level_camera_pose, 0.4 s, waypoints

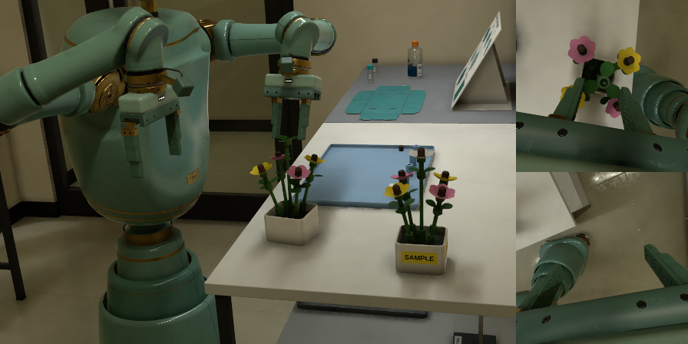R -202 374 1184, 0 100 0, -42 0 -91, 110. L 31 428 1463, -16 94 -31, -90 -1 44, 48. Base. Camera 1457, -3 33 94, 100 8 0
R449593546500600500458500409110 L508607616484594469410499544048 B500500500

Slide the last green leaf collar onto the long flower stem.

L508608616484594469410499544038
